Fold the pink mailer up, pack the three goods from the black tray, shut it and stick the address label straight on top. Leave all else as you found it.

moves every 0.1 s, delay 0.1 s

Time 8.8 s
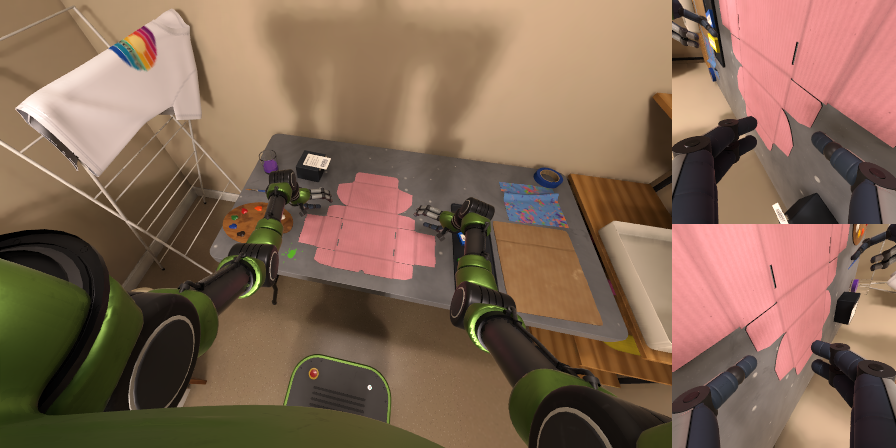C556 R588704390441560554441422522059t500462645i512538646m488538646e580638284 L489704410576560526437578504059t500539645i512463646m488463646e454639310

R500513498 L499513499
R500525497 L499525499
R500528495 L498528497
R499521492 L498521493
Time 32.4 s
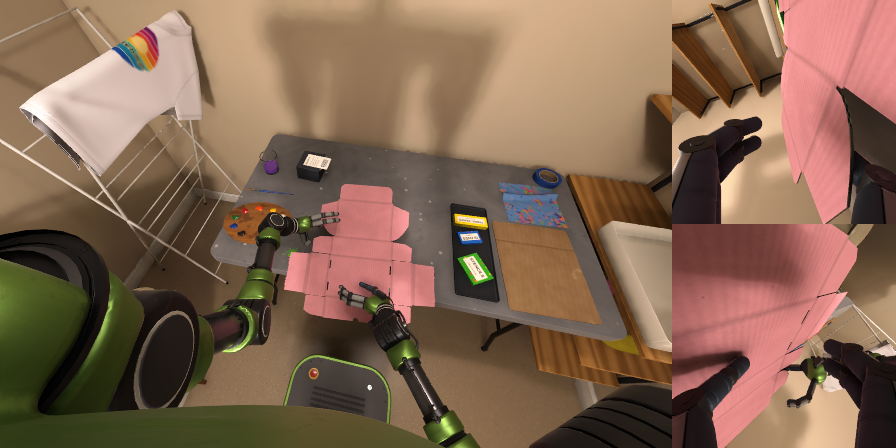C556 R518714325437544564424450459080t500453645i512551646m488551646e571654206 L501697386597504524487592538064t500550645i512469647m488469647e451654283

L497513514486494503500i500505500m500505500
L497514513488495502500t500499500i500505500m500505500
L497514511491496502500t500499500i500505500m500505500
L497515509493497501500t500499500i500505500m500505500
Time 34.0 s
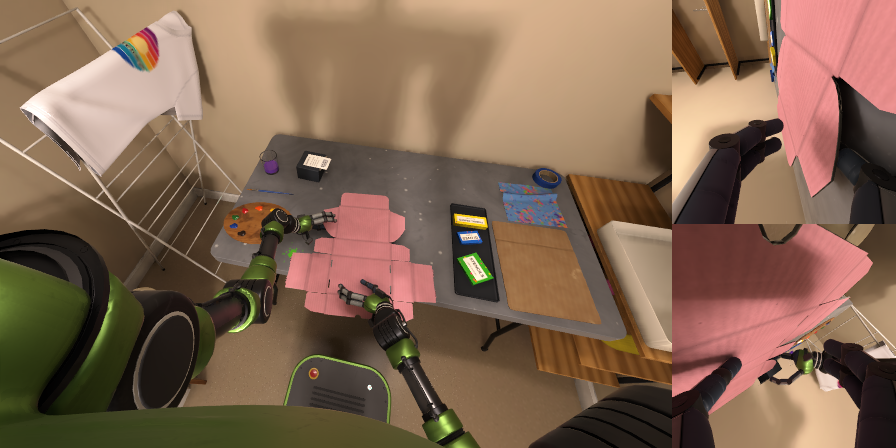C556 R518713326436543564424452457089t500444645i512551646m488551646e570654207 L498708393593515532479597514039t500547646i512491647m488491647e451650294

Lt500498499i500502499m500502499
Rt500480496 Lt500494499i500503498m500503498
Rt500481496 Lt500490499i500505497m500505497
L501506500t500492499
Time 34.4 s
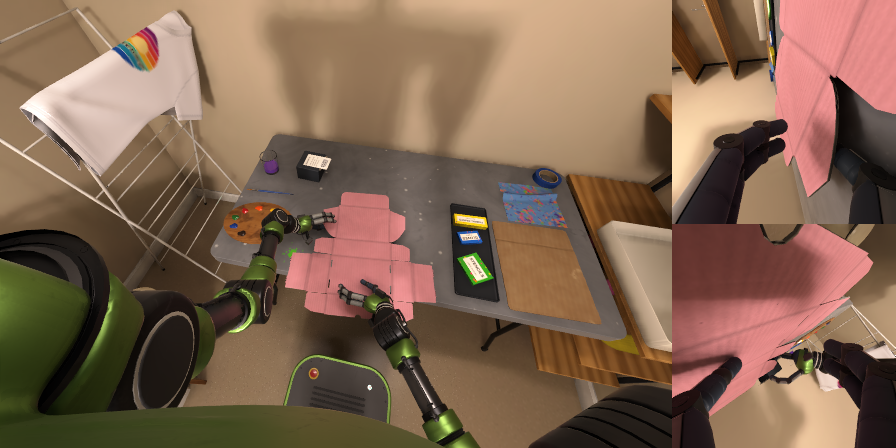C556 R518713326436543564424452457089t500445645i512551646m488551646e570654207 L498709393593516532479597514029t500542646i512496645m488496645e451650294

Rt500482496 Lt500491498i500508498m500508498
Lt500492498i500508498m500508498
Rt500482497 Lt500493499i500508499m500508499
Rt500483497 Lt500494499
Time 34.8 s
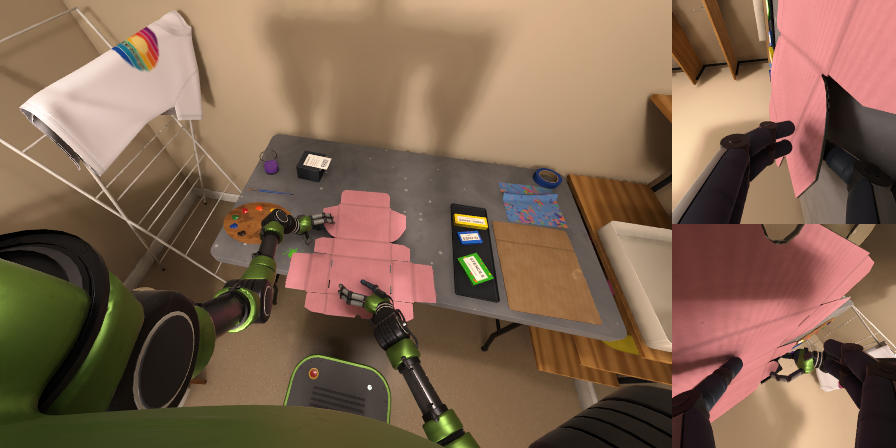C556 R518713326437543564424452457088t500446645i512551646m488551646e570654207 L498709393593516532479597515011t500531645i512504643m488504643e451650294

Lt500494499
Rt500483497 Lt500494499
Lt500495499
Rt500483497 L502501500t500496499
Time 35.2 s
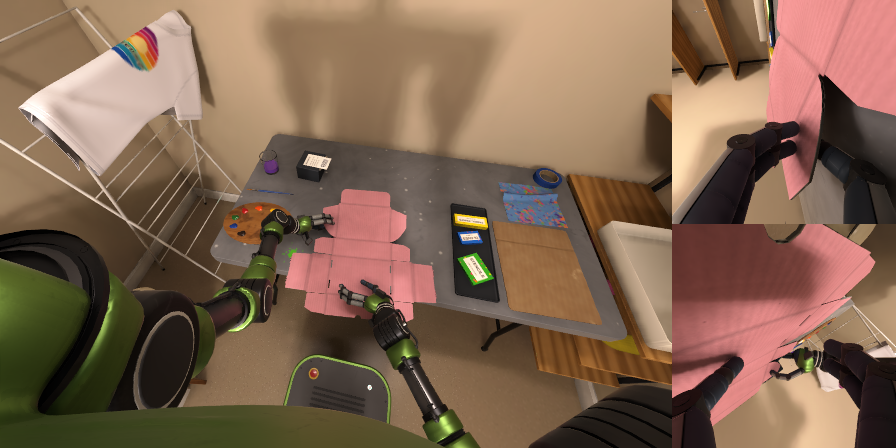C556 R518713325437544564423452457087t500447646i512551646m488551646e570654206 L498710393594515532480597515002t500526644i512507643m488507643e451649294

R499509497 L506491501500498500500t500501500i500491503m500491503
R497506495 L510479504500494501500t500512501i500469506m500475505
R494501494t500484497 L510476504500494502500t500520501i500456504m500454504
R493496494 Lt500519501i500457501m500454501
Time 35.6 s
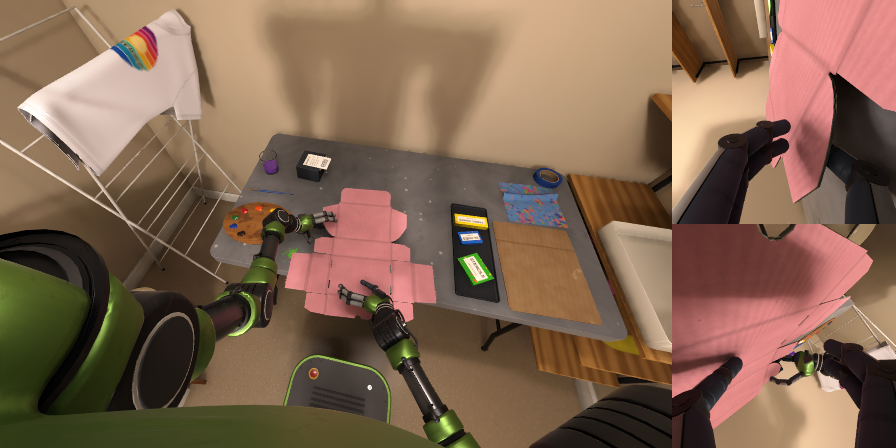C556 R518713325437544564423452458090t500444645i512551646m488551646e571654205 L500706393592516535478597514025t500534645i512491647m488493647e452650291

R501495506496496502500t500489498 L502493500500498500500t500515500i500469499
R512495522497490502500t500493498 Lt500509499i500483498m500483498
R516498527498490502500t500497499 Li500492499
R512503519t500500499 Lt500502500
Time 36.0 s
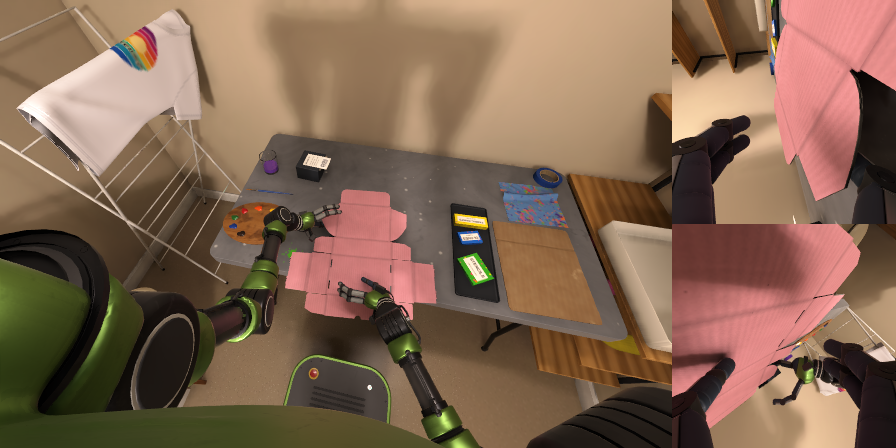C556 R518711328433545558427449455097t500437644i512551646m488551646e568654207 L500703394591516538477596513082t500553645i512454647m488454647e452652288

R505509507t500502500 Lt500500501
R501514500t500503501 Lt500498501
R500516498t500503501 Lt500496501
R499517498t500504501 Lt500495500
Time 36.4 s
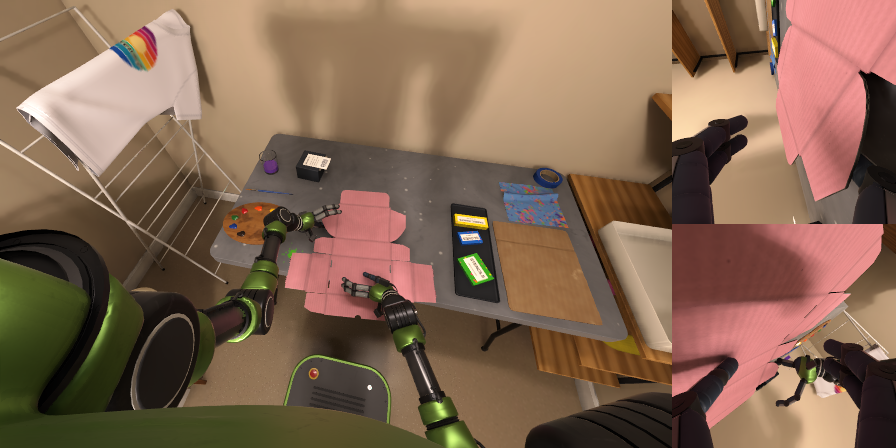C556 R520712331430544557428450452092t500442644i512551646m488551646e564655210 L500703393591516538478597513085t500555645i512453647m488452647e452652287

R498517497t500503501 L500493494503503499500t500494500
R497516497t500502501 L500484488507506498500t500494500
Rt500501501 L499472475513511496500t500494500
L498464463518514494500
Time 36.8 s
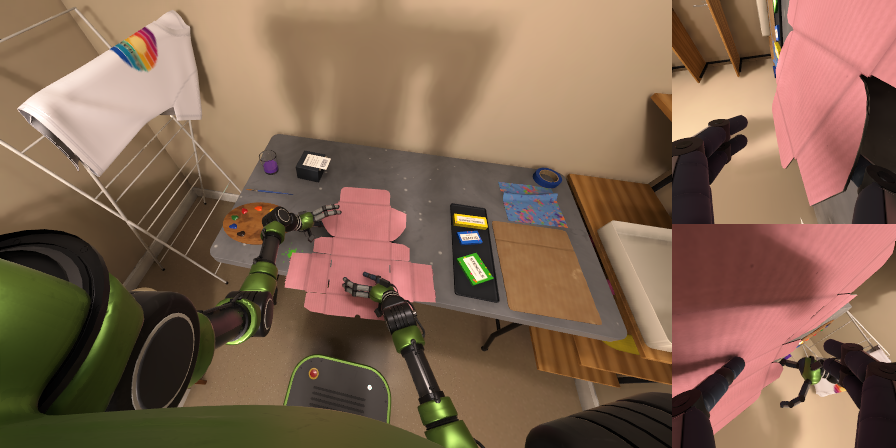C556 R521714332432544558427452451085t500449645i512551646m488551646e564655211 L500700391593513535479596519082t500551645i512453647m488452647e451652287

L497463452521517494500t500494501
Rt500495501 L496468445523518494500
Rt500493501 L496477439523518497500
L496487436523517501500
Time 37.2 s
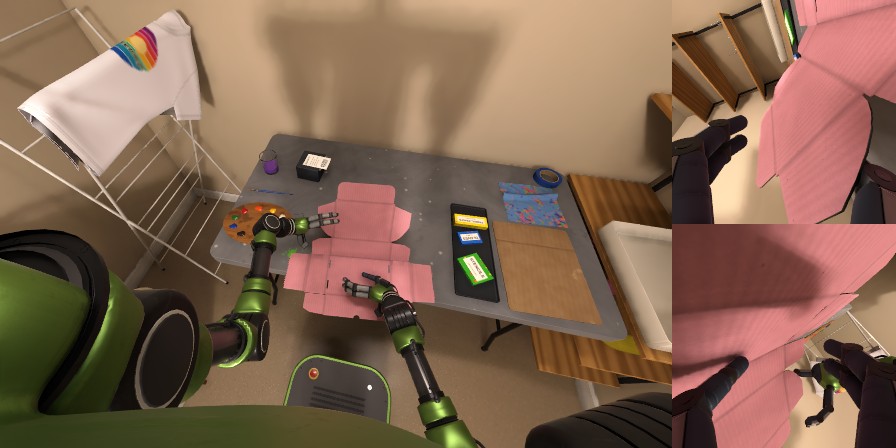C556 R521714332432544558427452451082t500452645i512551646m488551646e564655211 L499688375598501518491589545079t500548646i512453647m488452647e451656275

Rt500492500 L497498436522515505500
R495512496t500491500 L498508438522513507500
Rt500491500 L498519445522511507500t500499500
Rt500490500 L498529453521510508500t500500499
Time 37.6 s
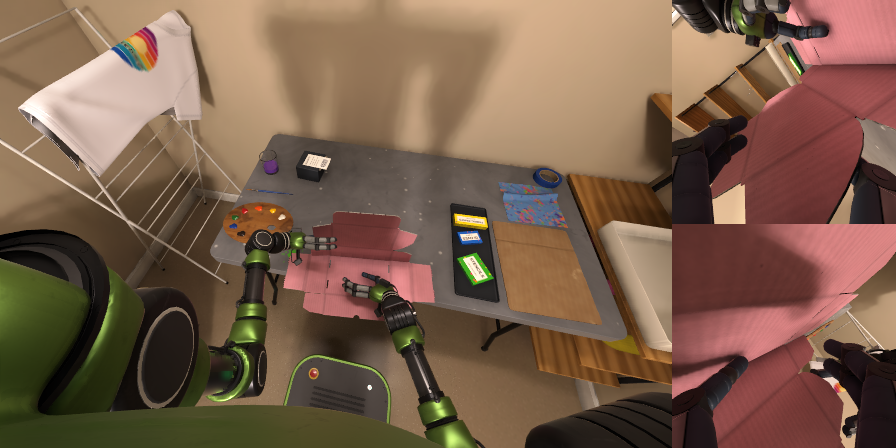C556 R521714332432544558427452451082t500451646i512551646m488551646e564655211 L499687354600505501496573568077t500546646i512453647m488452647e451658259

L498536466516507507500
Rt500490499 L499539477511504506500t500501499
Rt500489499 L500535485505500504500t500502500
L500529490501499503500
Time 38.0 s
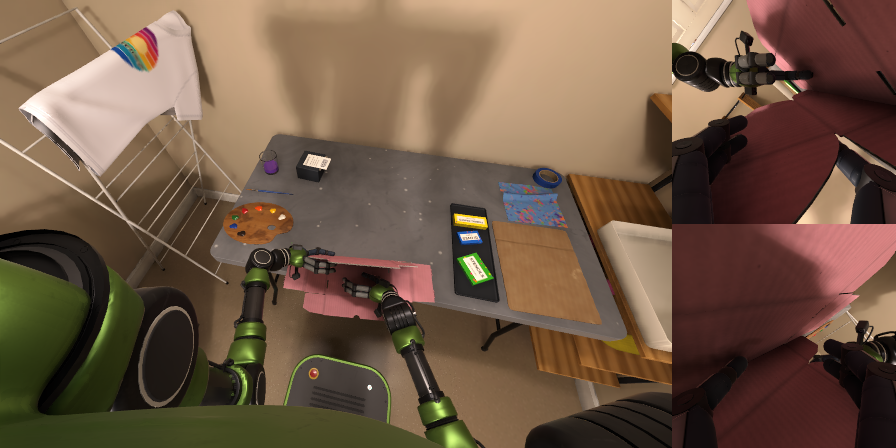C556 R521714332432544558427452451083t500451646i512551646m488551646e564655211 L498699342599513495496558581077t500546645i512453647m488452647e452658249

Rt500488499 L500518494499498502500t500502500
Rt500488499 L500511497t500503500
Rt500488499 L500500502498500500500m500501500
Rt500487499 L500488507497502500500t500505500
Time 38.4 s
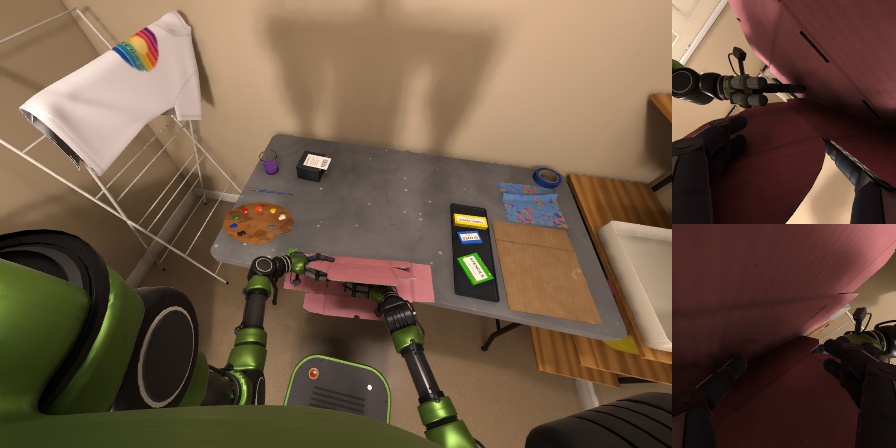C556 R521714333432544558427452451084t500450646i512551646m488551646e564655212 L498703340599515497494557582077t500546645i512453647m488451646e452658247

L500472516494501497500
L500459525492498493500m500501500
Rt500486499 L500460539492494489500
L500470552494491486500
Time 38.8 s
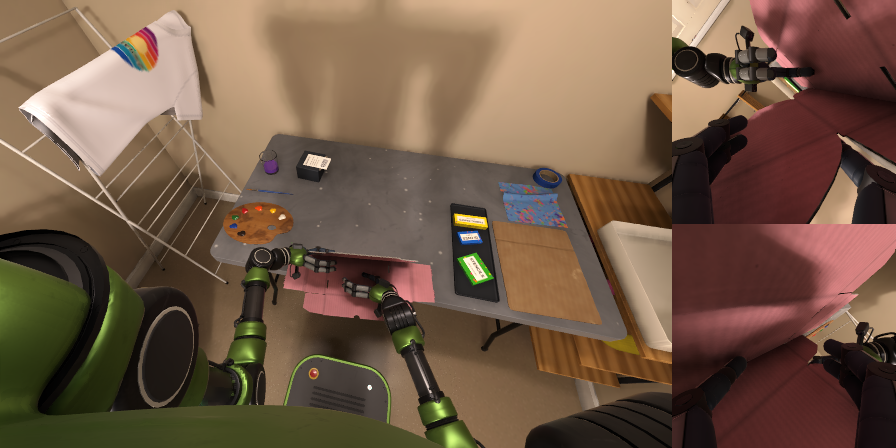C556 R521714332432544558427452451084t500450646i512551646m488551646e564655211 L499694345599510497497561579082t500551645i512453647m488452646e452658249

Rt500485498 L501487563496489485500
L502500566497488486500t500499500
L501506551498490490500t500498500
Rt500485498 L501505529
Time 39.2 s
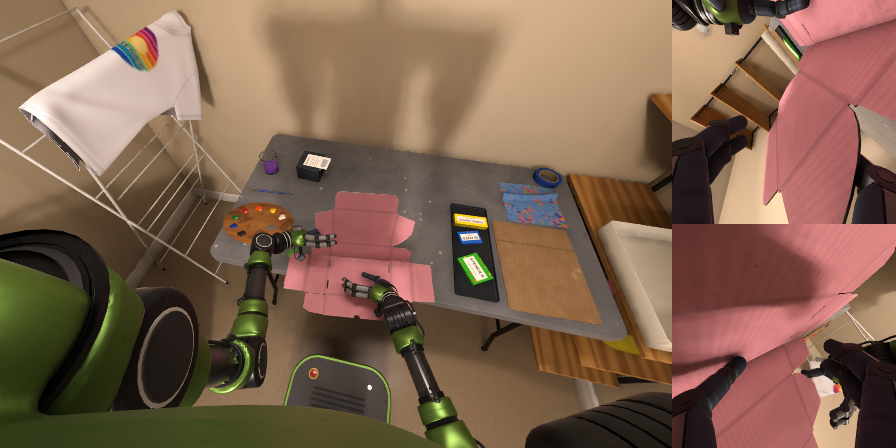C556 R521714332432544558427452451084t500450646i512551646m488551646e565655211 L499688365599493509498565576081t500551645i512453647m488453646e451658263

Rt500484498 L500503510
hold
Rt500483498
Lt500499500
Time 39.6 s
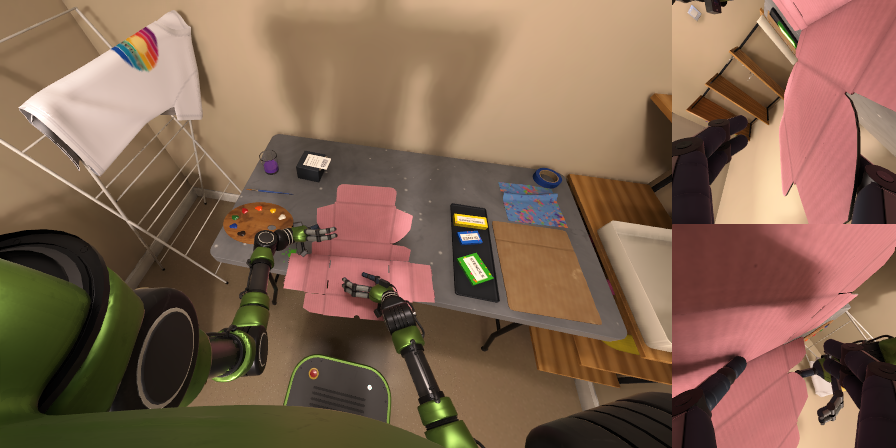C556 R521714332432544558427452451084t500450645i512551646m488551646e565655211 L499689370599490512497566575080t500550645i512453647m488453646e451657268

Rt500483498
hold
L500502502
Rt500482498
L500502502
hold
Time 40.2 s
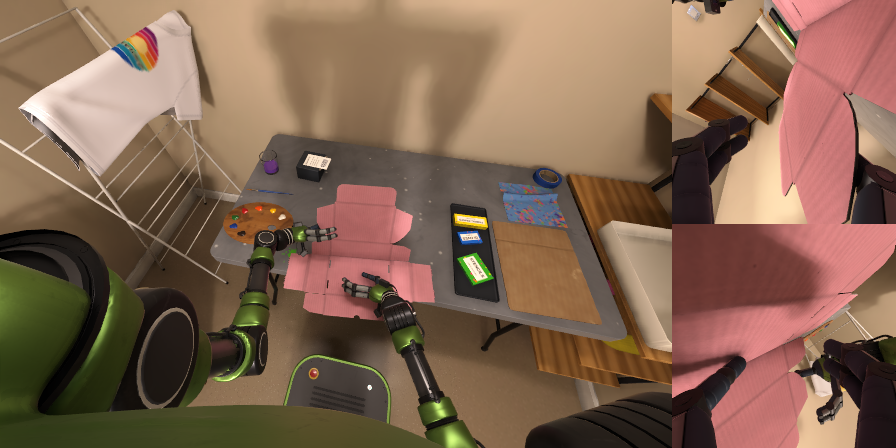C556 R521714332431544558427452451085t500449646i512551646m488551646e565655211 L499690370599490512497566575080t500549645i512453647m488453646e451657269

Rt500482497
hold
Rt500481497
L496504503499497501500
L477513506496488505500
L459522507493479509500
L457520501491475510500
L470510492490476508500
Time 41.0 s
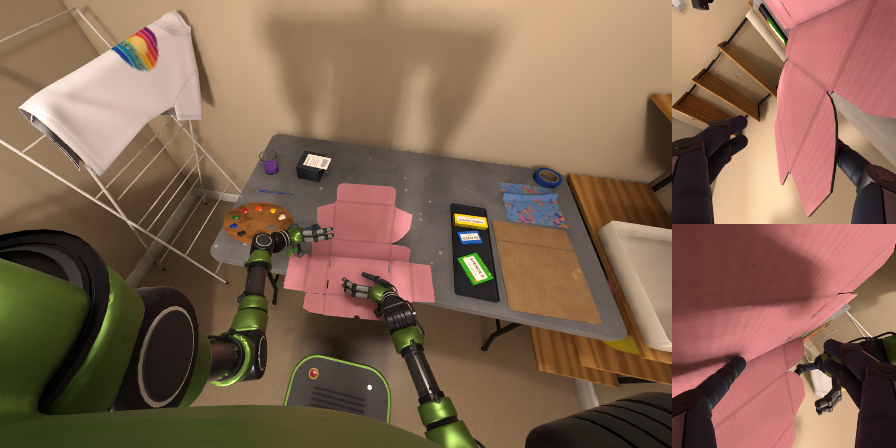C556 R521714332431544558427452451085t500449646i512551646m488551646e565655211 L493693371597496523486568572079t500549645i512453647m488453646e450657265

Rt500480497 L493498476490480504500
R497513498 L511490461489483501500
R495510496 L524487452490488498500
R493506495 L529488448490492495500
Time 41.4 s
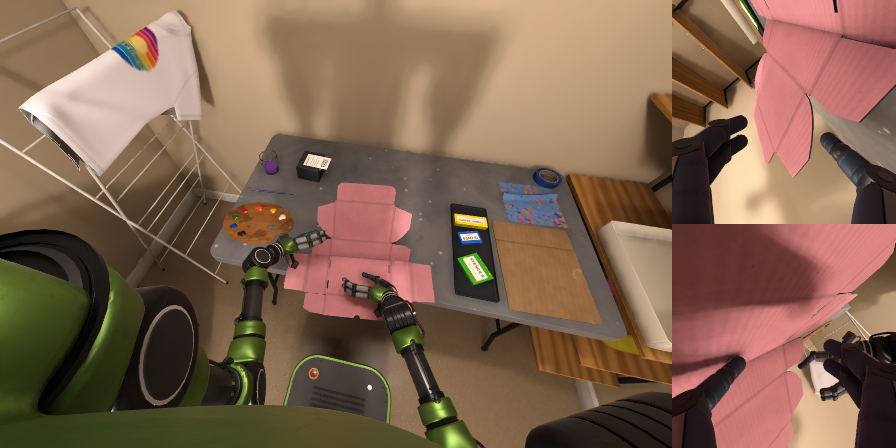C556 R521714332432544558427452451085t500449646i512551646m488551646e565655211 L487695366588507546464574557079t500549645i512453647m488453646e453658247

R491501494 L530491449490495494500
R491498491496499502500 L528493448489496493500
R495498483496499502500t500488497 L525495448488497493500
R499501477497498502500t500494498 L522497447487498493500
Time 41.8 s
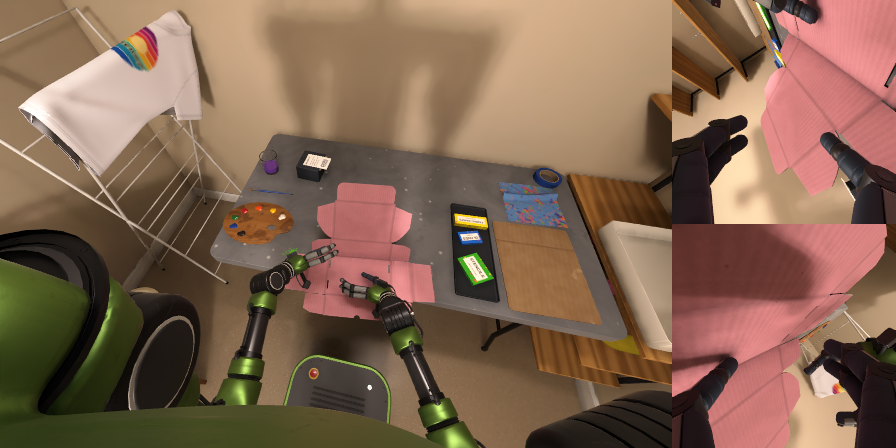C556 R519712331431544557428451451094t500440645i512551646m488551646e566655210 L495691350585508553464581546079t500549645i512453647m488453646e449654227

R502506479t500500499 L518500445487498494500
R501511487t500504500 L515503444486498495500
R501515494t500506501 L509508443485498495500
R501517497495499501500t500506501 L504512443484497496500
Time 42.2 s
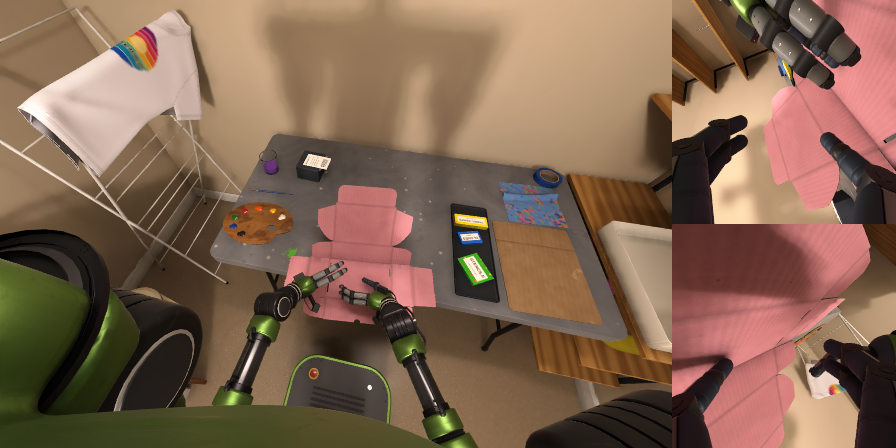C556 R518712325430544556429450450099t500435644i512551646m488551646e567654205 L503690331583510554469589532079t500549645i512453647m488453646e440648213

R502515499489495501500t500506501 L498517445484497497500
R502511500481489502500t500505501 L495521448484496498500
R501508500476485503500t500504501 L491525453484495498500
R500506500474482504500 L489528459485494499500
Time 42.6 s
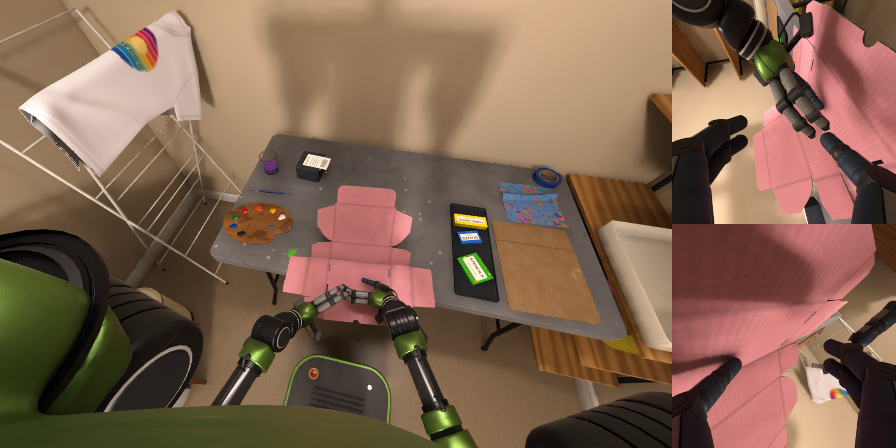C556 R520713327428548551430449449088t500446644i512551646m488551646e565655208 L503696310582518555472595511079t500549645i512453647m488453646e427640206

R501503501474482505500t500497501 L490530470487494499500
R501502502474482505500t500494501 L493528483489494499500
R502502503474482504500t500491501 L500527495491495499500
R502501504475481504500t500489501 L506524503493495499500
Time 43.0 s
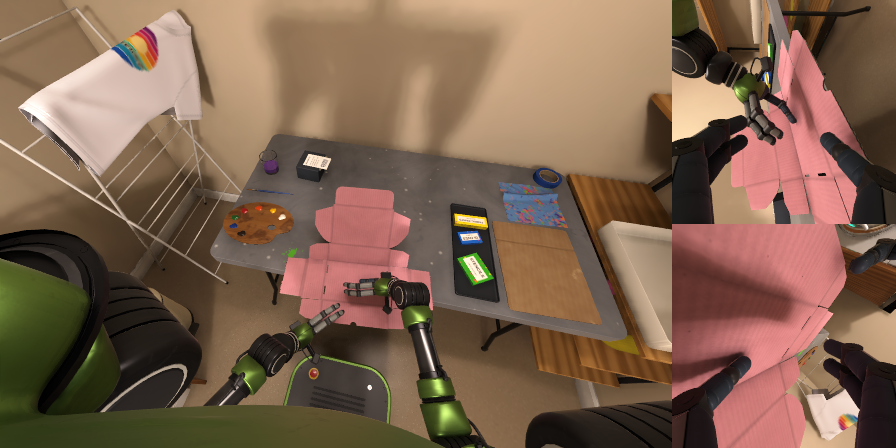C556 R521712327421555526440437451079t500455645i512551646m488551646e560657221 L501704299578525557473596496079t500549645i512453647m488453646e415636207

R502501505476481503500t500487500 L514522509495495498500
R502501504478483503500t500485500 L522520515496496497500
R500502502484488502500t500484499 L534516522497496496500
Rt500482499 L539510525498497496500t500502500
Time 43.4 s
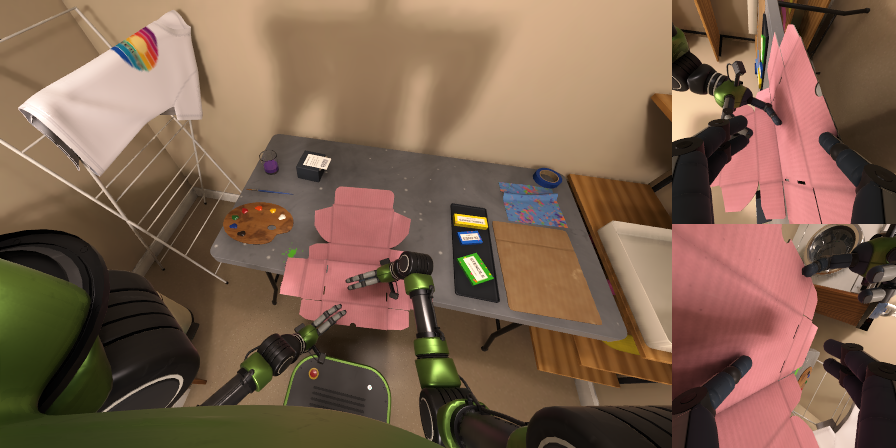C556 R522710329417556491452422459078t500456646i512551646m488551646e560658241 L504713300575528560476596486078t500547645i512453647m488453646e413640215

R499505497t500481498 L529496517
Rt500479498 L512482508500499499500t500503501
Rt500478497 L497469505
R499506497498500501500t500477497 L490461511t500504500
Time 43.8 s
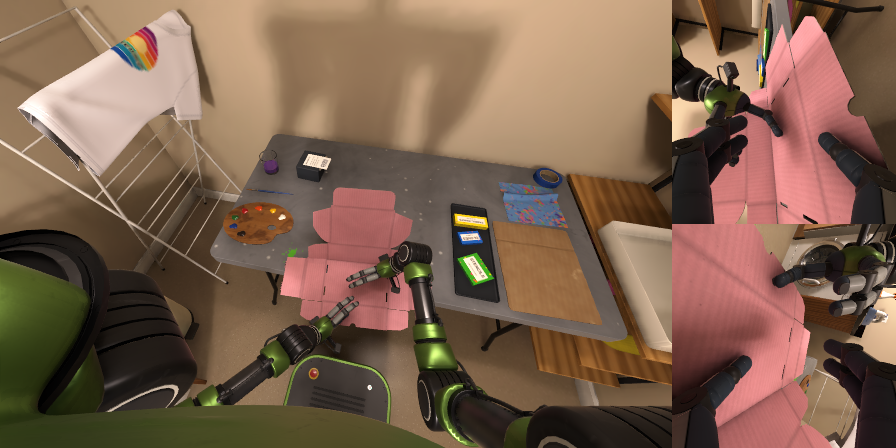C556 R522710329418554483454419462078t500455646i512551646m488551646e560657246 L513713306574526561480596483078t500547645i512453647m488453646e416646224

Rt500477497 L487460521
R500506496499498500500t500476496 L488464530t500501500
R501507494503490499500t500476496 L491474536t500499500
R502508491507481497500t500475496 L494484535
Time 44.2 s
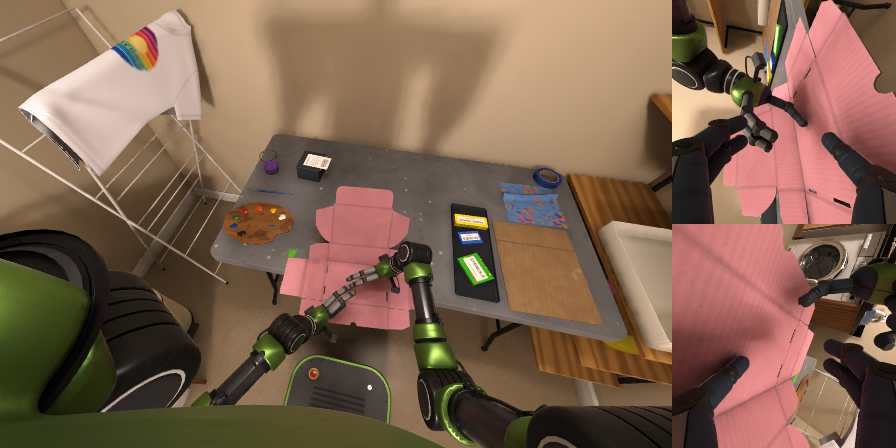C556 R522710329418554483455419462081t500453646i512551646m488551646e560657246 L510701312574526562480596483081t500550646i512453647m488453646e422644216

R503509489510475495500t500474495 L497492525
R503509489511473494500 Lt500499500
R504510488512473494500t500473495
R505510489511477494500t500472494 L499500500
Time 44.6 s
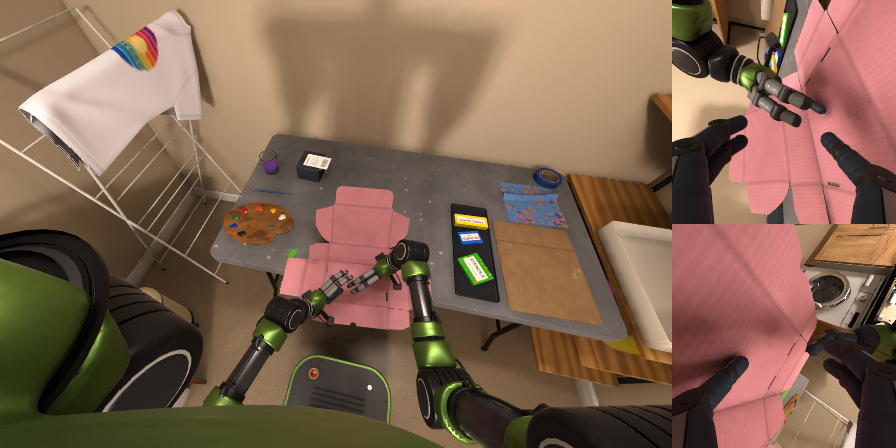C556 R522710326426560471463427443082t500452646i512551646m488551646e559657247 L508697321574526561480597484080t500549646i512453647m488453646e431647215

R501510491509492493500 L496500499
R497511493507508491500t500472494 L491501497
R493511495505521491500 L482503490
R493511497504524491500t500472494 L477504485
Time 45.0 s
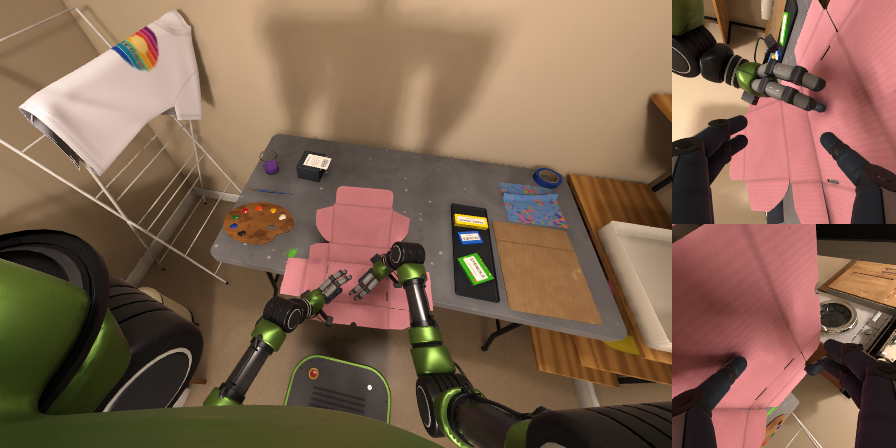C556 R523711324435569467470437428084t500450646i512551646m488551646e559657243 L508697322574526562480597484080t500549646i512453647m488453646e432647214

R495511498502518494500t500472494 L481503487
Rt500472494
hold
hold
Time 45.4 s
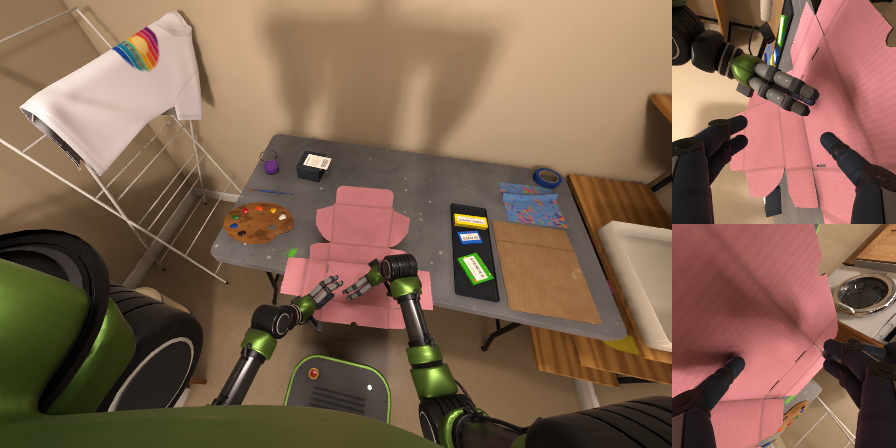C556 R520712325437576489448447433086t500448645i512551646m488551646e560658235 L500697317574526562480597484079t500549646i512453647m488453646e436644208

hold
hold
hold
L502501502
hold
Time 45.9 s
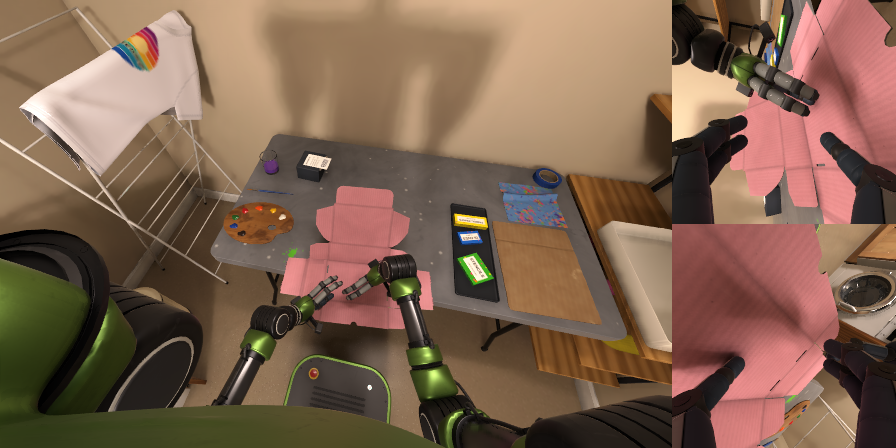C556 R520712325437577489447447433086t500448645i512551646m488551646e560658235 L500697317574526562480597484079t500549646i512453647m488453646e436643208

hold
hold
R503510502 L496500496500501500500
R504510505 L491499490
R505510509 L488500479
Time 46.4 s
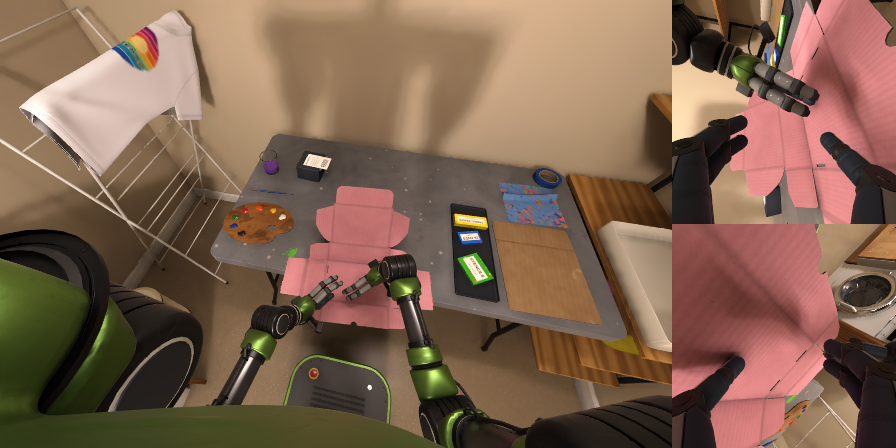C556 R520712325437577489447447434085t500448645i512551646m488551646e560658235 L500698317575526562480597484079t500549646i512453647m488453646e436643208

R505510512 L489502471
R505510514 L492506464
R504510514 L496510461
R503510511t500473494 L501514463
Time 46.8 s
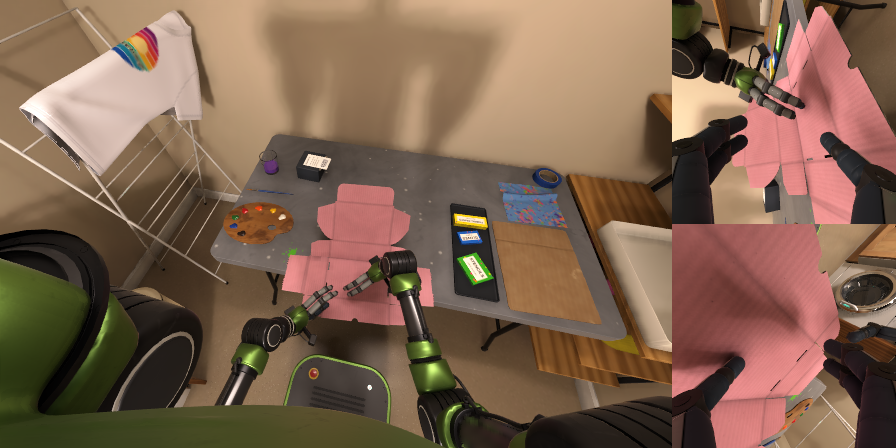C556 R521712329437577489447447434086t500448645i512551646m488551646e559658238 L496698308575526561480597484079t500549646i512453647m488453646e436638199

R501510506497500501500 L504517467
R500510503 L506517476
R500510502 L506517485
R500507501 L506514493
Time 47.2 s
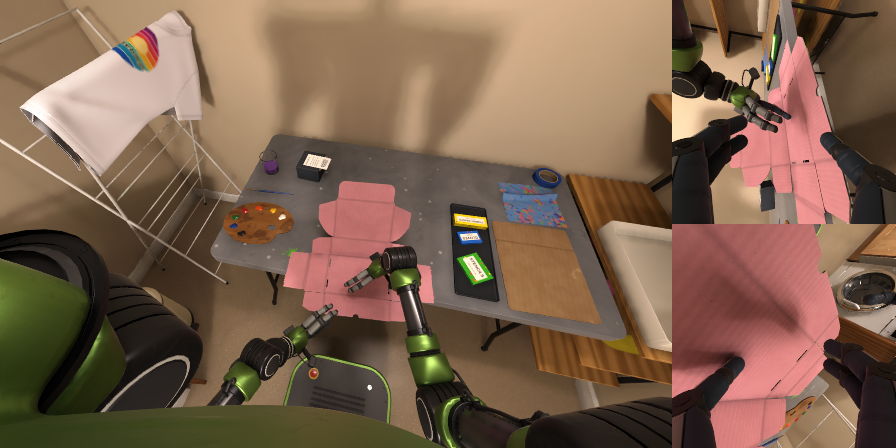C556 R522712331437577489446447434086t500448645i512551646m488551646e559658241 L497702297575526561480597484079t500549646i512453647m488453646e415632202

R499503499 L504508498499500500500
R498498496t500475494 L505509502
R497493495 L508514506
R498488495t500484496 L509515507
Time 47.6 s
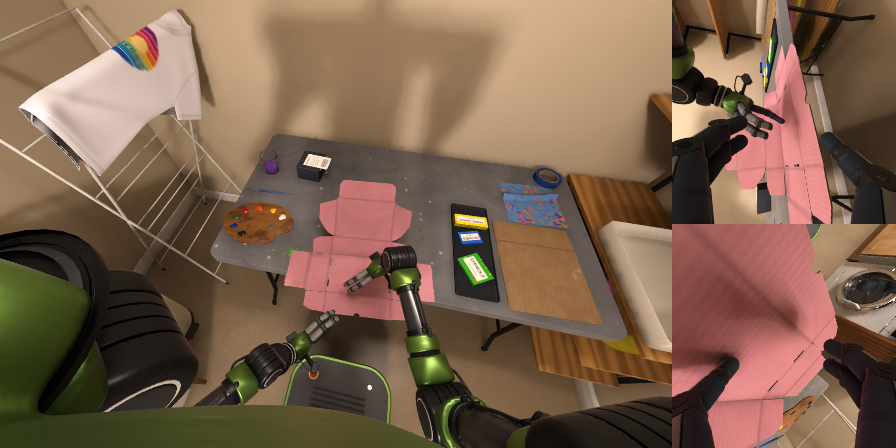C556 R521711330438577489446447434095t500439645i512551646m488551646e559658240 L498706293575526561480597484079t500549646i512453647m488453646e406633211

R498484497t500493498 L506510505
R499483498496502504500t500511503 L502504502
R500488499491506508500t500521504
R502493499487509512500t500520504
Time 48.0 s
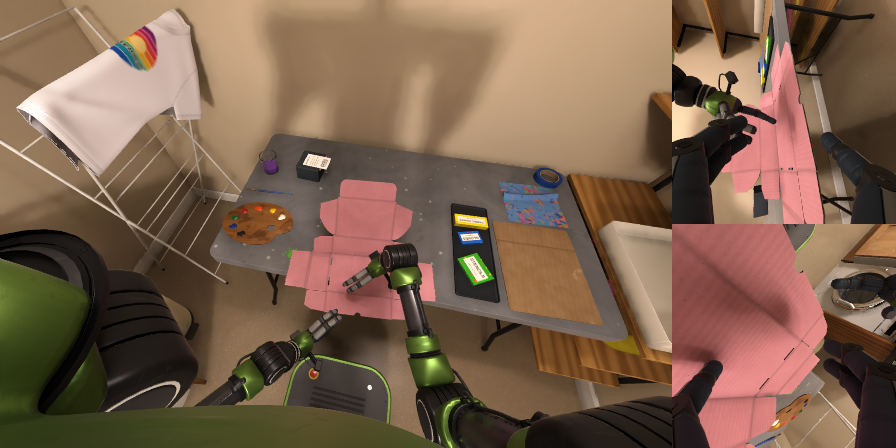C556 R520706329436576487447445436107t500427642i512551646m488551646e559658239 L500710295575526561480597484079t500549646i512453647m488453646e407636212

R503496500485510514500t500513502
R503497500484511515500
R502497500484511515500
R502498499487509511500
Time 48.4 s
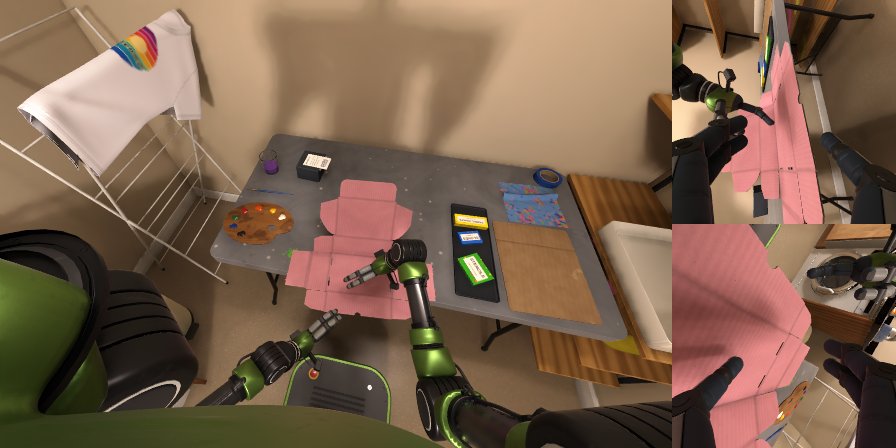C556 R520704329426565484449430449088t500446645i512551646m488551646e559657243 L500710295575526561480597484079t500549646i512453647m488453646e408636212

R501499499493505507500t500501500
hold
hold
hold
